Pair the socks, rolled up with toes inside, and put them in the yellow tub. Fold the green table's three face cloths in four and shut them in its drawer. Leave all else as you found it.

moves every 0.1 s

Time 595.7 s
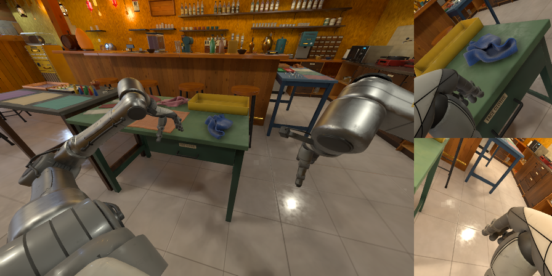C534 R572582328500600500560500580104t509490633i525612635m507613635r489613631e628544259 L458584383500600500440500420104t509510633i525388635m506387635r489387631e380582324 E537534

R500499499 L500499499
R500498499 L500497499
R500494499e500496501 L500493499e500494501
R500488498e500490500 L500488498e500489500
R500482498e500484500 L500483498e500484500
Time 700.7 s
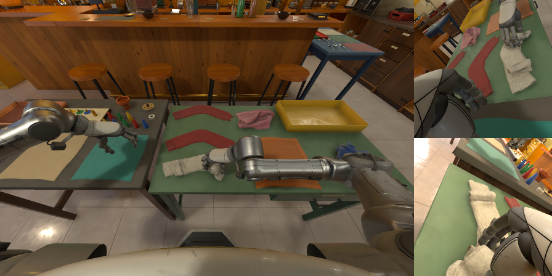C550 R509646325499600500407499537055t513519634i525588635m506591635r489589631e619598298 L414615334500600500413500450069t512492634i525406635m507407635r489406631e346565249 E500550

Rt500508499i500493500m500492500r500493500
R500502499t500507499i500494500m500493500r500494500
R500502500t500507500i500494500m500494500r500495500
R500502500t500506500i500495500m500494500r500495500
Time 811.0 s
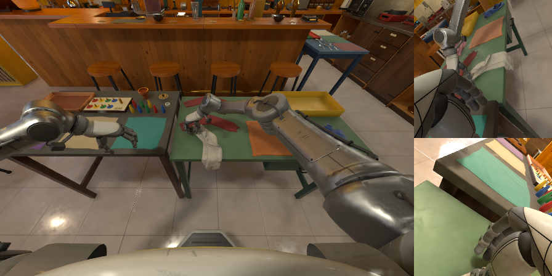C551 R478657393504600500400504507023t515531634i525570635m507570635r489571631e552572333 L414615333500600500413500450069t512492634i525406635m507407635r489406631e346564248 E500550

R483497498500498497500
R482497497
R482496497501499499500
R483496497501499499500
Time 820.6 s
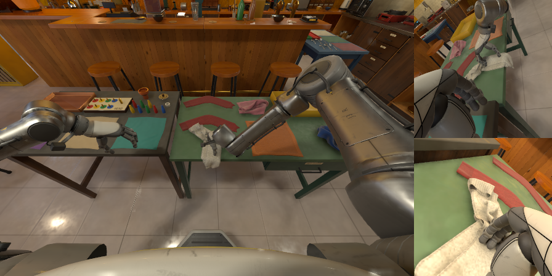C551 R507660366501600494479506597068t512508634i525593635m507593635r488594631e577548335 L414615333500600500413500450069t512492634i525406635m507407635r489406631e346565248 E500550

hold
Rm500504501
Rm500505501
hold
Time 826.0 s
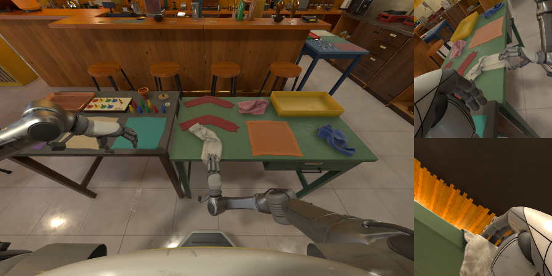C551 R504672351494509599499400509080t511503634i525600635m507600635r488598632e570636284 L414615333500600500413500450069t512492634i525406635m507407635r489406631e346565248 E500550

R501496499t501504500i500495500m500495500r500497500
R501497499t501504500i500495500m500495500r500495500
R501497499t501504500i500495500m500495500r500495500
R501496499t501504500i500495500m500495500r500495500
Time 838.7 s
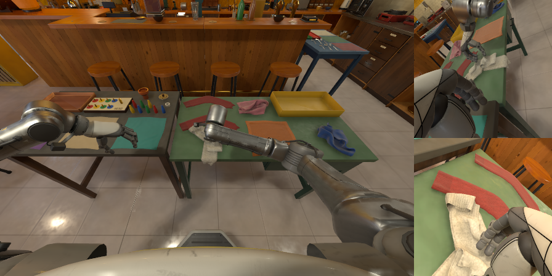C551 R504647376501599487494513599039t514523634i525579635m507578635r488579632e584606314 L414615333500600500413500450069t512492634i525406635m507407635r489406631e346564248 E500550

R502499493508500501500
R503499493510500500500t500499500i500501500r500501500
R503500492513500501500
R503500491515500501500t500499500m500501500e511511487
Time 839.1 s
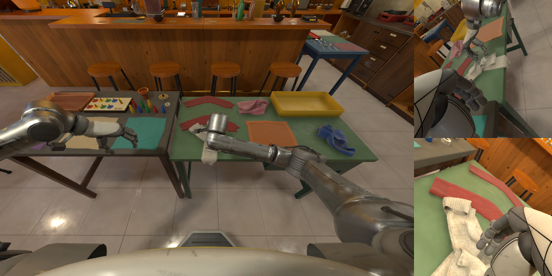C551 R505647374500600501494499600041t514522634i525580635m507579635r488580632e587610310 L414615333500600500413500450069t512492634i525406635m507407635r489406631e346564248 E500550

R503500490517500501500r500501500e511511486
R503500491517500501500t500499500i500501500m500501500e509511486
R502501493517500501500t500499500
R502501494516500501500t500499500m500501500r500501500
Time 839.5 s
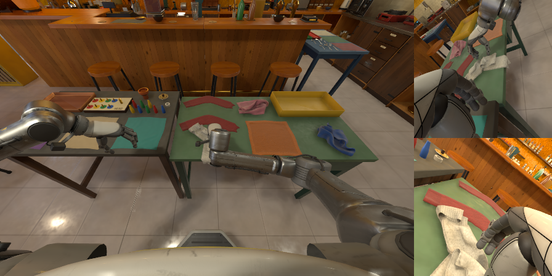C551 R506647372499597525495475597043t514521634i525580635m507580635r488581632e591614304 L414615333500600500413500450069t512492634i525406635m507407635r489406631e345564248 E500550

R502501495516500502500t500499500
R501502496516500502500
R501507497517500501500e503511487
R501512497517500501500e501511487
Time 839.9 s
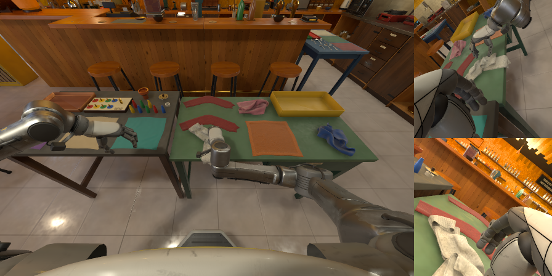C551 R506647371497588547495453588044t514521634i525581635m507581635r488582632e593619298 L414615333500600500413500450069t512492634i525406635m507407635r489406631e345564248 E500550

R502515499515500501500
R501515499512500501500
R501512500509500501500
R501509500507500501500
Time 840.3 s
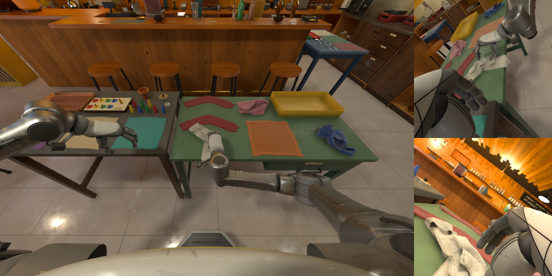C551 R506653372496579562496438579044t514521634i525581635m507581635r488582632e592623293 L414615333500600500413500450069t512492634i525406635m507407635r489406631e345564248 E500550

R501505500
hold
hold
hold
R501499501
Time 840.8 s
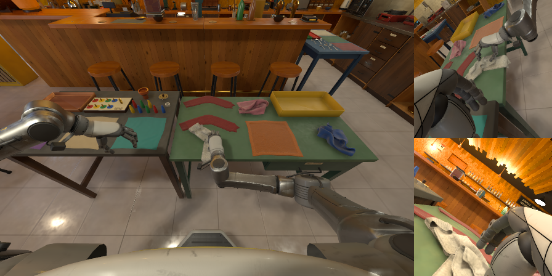C551 R506654372496577564496436577044t514521634i525581635m507581635r488582632e592624293 L414615333500600500413500450069t512492634i525406635m507407635r489406631e346564248 E500550

R501499502
R501499504
R501499505
R501499507
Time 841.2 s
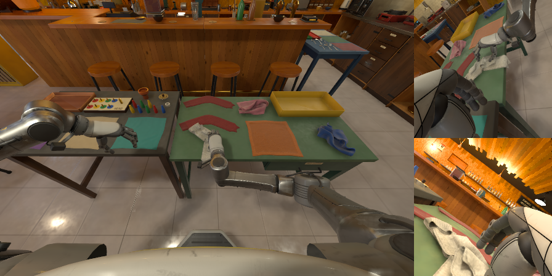C551 R506654374496577564496436577044t514521634i525581635m507581635r488582632e592624293 L414615333500600500413500450069t512492634i525406635m507407635r489406631e346564248 E500550

R501499508
R501499509
R501500509500499499500e498495507
R501500507e499495507
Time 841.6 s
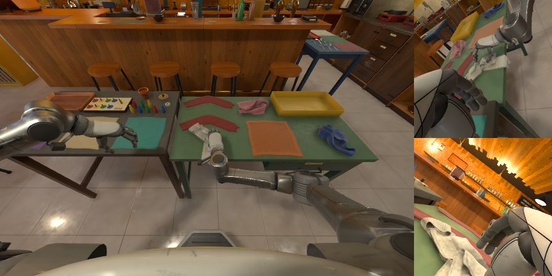C551 R506654378496577564495436577044t514521634i525581635m507581635r488582632e591623295 L414615333500600500413500450069t512492634i525406635m507407635r489406631e346564248 E500550

R501499506e499496506
R501499505
R501499503
hold
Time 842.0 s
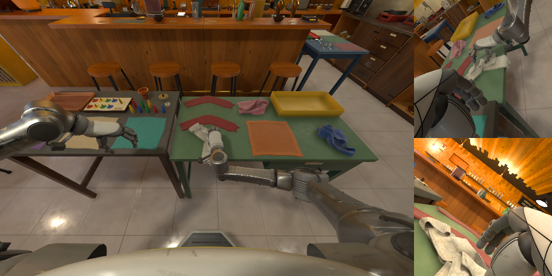C551 R506654380496577564495436577044t514521634i525581635m507581635r488582632e591621297 L414615333500600500413500450069t512492634i525406635m507407635r489406631e346564248 E500550

R501499500
hold
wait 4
R501500498t500501500i500499500m500499500r500499500
R502501497501500501500t501504500i500496500m500496500r500496500
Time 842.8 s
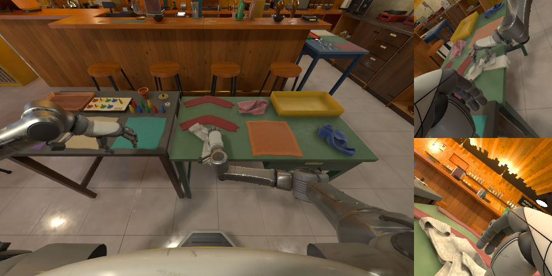C551 R506655380496577564495436577043t514521634i525580635m507581635r488581632e591621297 L414615333500600500413500450069t512492634i525406635m507407635r489406631e346564248 E500550

R502501496t500501500i500498500m500498500r500495500
R502501497t500505500i499498500r500494500
R501501497501500500500t500501500i500499500m500499500r500499500
R501501497t501504500i500495500m500495500r500497500
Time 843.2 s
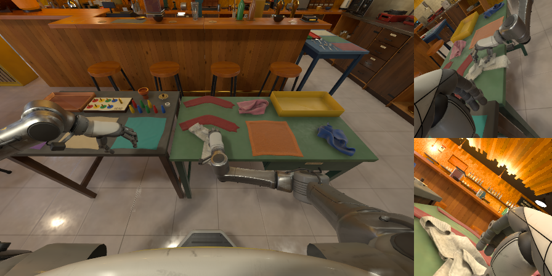C551 R506655379496576565495435576036t514525634i525577635m507578635r488576632e591622296 L414615333500600500413500450069t512492634i525406635m507407635r489406631e346564248 E500550

R501501497t501504500r500496500
R502501497501501500500t501504500i500495500m500495500r500494500
R502501497t501504500i500495500m500495500r500495500
R501501497t501504500i500495500m500495500r500495500
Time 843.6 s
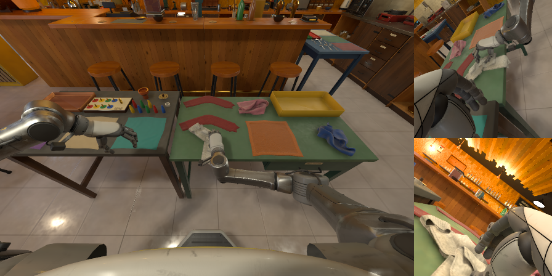C551 R506656378497575566496434575024t515530634i525570635m507571635r488570632e591623295 L414615333500600500413500450069t512492634i525406635m507407635r489406631e346564248 E500550

R501501497t501504500i500495500m500495500r500496500
R501501497501500500500t501504500i500495500m500495500r500495500
R502501497t501504500i500495500m500495500r500496500
R502502497t501504500i500495500m500495500r500495500
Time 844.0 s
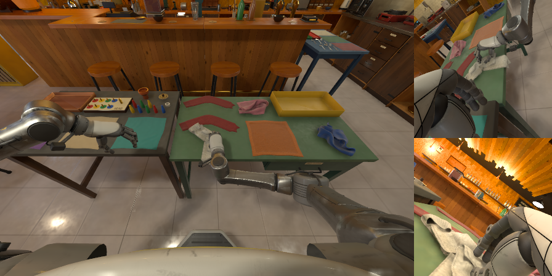C551 R507657377497575566496434575013t516535634i525564636m507565635r488564632e591623294 L414615333500600500413500450069t512492634i525406635m507407635r489406631e346564248 E500550

R502502497501500501500t501504500i500495500m500495500
R501501497t501504500
Rt501504500
Rt500502499i499498499m500499499r500497500
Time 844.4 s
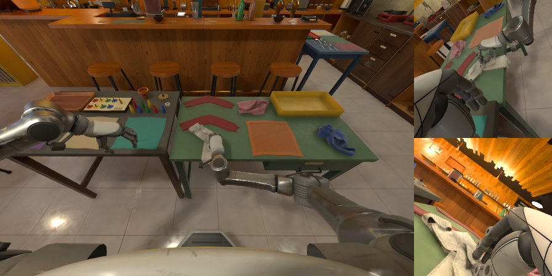C551 R507658377496574567496433574004t517540634i525560636m507561635r488561632e591624293 L414615333500600500413500450069t512492634i525406635m507407635r489406631e346564248 E500550

Rt500506498i499495498m500497499r500493500
Rt501510497i499493498m500496499
R501499499t500509497
Rt500506498
Rt500506498i499495498m500499499r500499500
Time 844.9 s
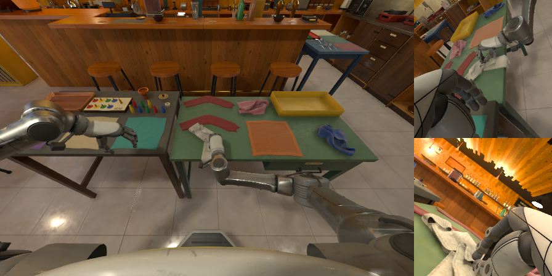C551 R507658377496574567496433574000t518545632i525557635m507556634r488554632e591624293 L414615333500600500413500450069t512492634i525406635m507407635r489406631e346564248 E500550

Rt500505498
Rt500505499
Rt500505498
Rt500505498
Rt500504498r500499500
Rt500505499i499495499
Rt500505499
R501498499t499494502i500501501m500502502r500498500
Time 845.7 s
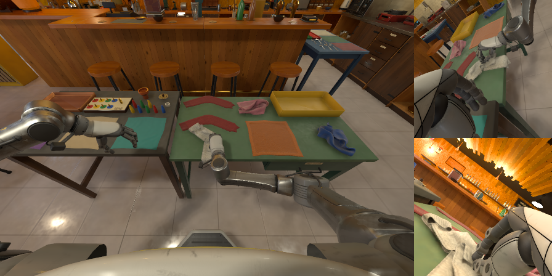C551 R507658377496574567496433574000t518546633i524556635m507556634r489553632e591624293 L414615333500600500413500450069t512492634i525406635m507407635r489406631e346564248 E500550

R501497499t499498502i500498500m500498502
Rt500500501i500495499
Rt500503501m500495500
Rt501505500i500496499m500495500
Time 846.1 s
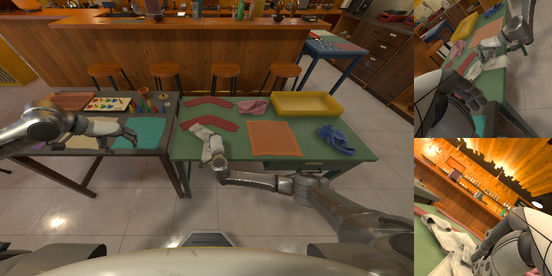C551 R507657377496574567496433574000t517543635i525554635m507555636r489551632e591624293 L414615333500600500413500450069t512492634i525406635m507407635r489406631e346564248 E500550

Rt501506500
Rt501505499i499499500m500498499
Rt501507497i499497499m499498498
R501498499499500500500t501505497i499498499m499499498r500502500
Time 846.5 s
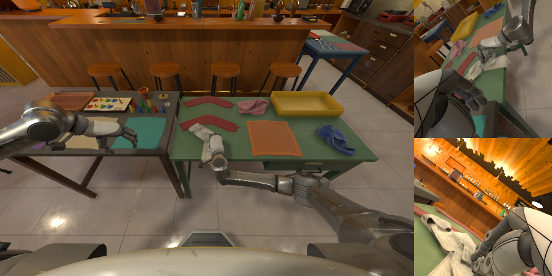C551 R507657377496574567496433574000t517544635i525555636m507553636r489551632e591624293 L414615333500600500413500450069t512492634i525406635m507407635r489406631e346564248 E500550

R501496499497500500500t501504499m500500499
R501493500494500500500t500499500i500502500m500505500r500507500
R501491500492500499500t500500499i500501500m500503500r500505500
R501490499491500499500t500497500i500504500m500505500r500507500
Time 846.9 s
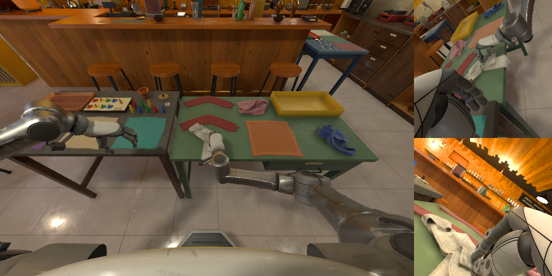C551 R507655377496579561496439579000t517544635i525557636m506557635r488557632e592623294 L414615333500600500413500450069t512492634i525406635m507407635r489406631e346564248 E500550

R501490499490500499500t500499500i500501500m500501500r500501500
R501490500489500499500t499497500i500504500m500504500r500503500
R500491500488500499500t500499500i500501500m500501500r500501500e500490513
R500494499489500500500t499496500i500504500m500504500r500504500e499490512
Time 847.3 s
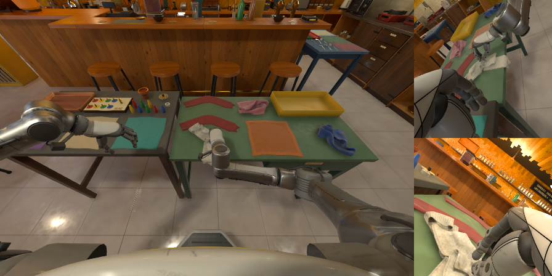C551 R507652376497588548495452588002t517541634i525560636m506560635r488560632e592620298 L414615333500600500413500450069t512492634i525406635m507407635r489406631e346564248 E500550

R500496500490500500500t500499500i500501500m500501500r500501500
R501497500490500499500t499496500i500504500m500504500r500504500
R501498500491500499500t500499500i500501500m500501500r500501500
R501499500492500499500t499496500i500504500m500504500r500504500
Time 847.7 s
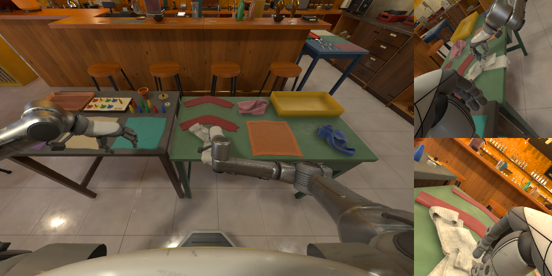C551 R507651376498594535495465593009t516538635i525563636m507563635r488563632e592617301 L414615333500600500413500450069t512492634i525406635m507407635r489406631e346564248 E500550

R500499500492500500500t500499500i500501500m500501500r500501500
R500498500492500500500t499496500i500504500m500504500r500504500
R500498499491500500500t500499500i500501500m500501500r500501500
R500499500491500499500t499497500i500504500m500503500r500504500
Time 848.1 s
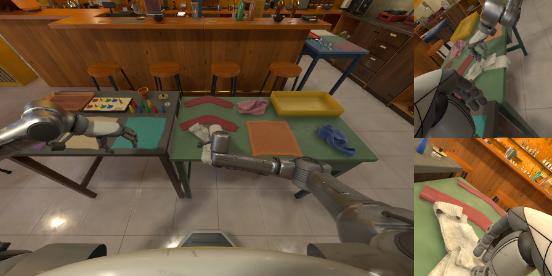C551 R507652376498597524495476597015t516535635i525566636m507566635r488567632e591615304 L414615333500600500413500450069t512492634i525406635m507407635r489406631e346564248 E500550

R500499500492500499500t500499500i500501500m500501500r500501500
R500499500492500500500t499496500i500503500m500504500r500503500
R500499500492500500500t500499500i499500500m500501500r500500499
R501499501492500499500t500497500i500503500m500503500r500503500e496491510
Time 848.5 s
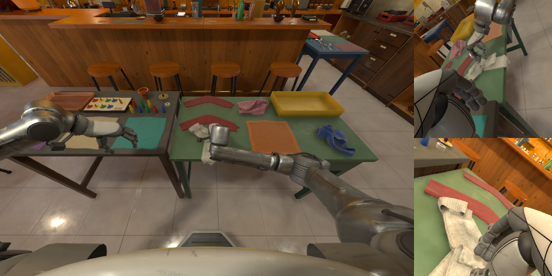C551 R506652376499599512494488599020t516532635i525568636m507569635r488569631e589612307 L414615333500600500413500450069t512492634i525406635m507407635r489406631e346564248 E500550

R501500500492500499500t499494500i500506500m500506500r500506500
R501503500494500500500t499491500i500509500m500509500r500510500
R501507500t498490500i500511500m500510500r500511500
R501511499t498489499i500511500m500511500r500511500
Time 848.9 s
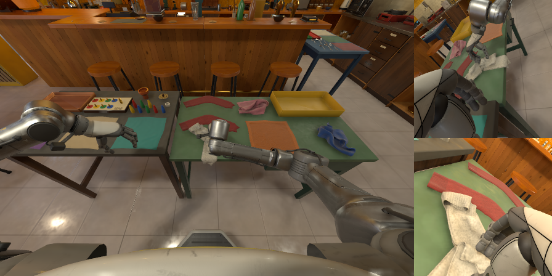C551 R506653376500600503494497600037t514524635i525577636m507578635r488579631e588611309 L414615333500600500413500450069t512492634i525406635m507407635r489406631e346564248 E500550

R501513499t498490499i500510500m500510500r500510500
R501512499r500506500
R501510499
hold
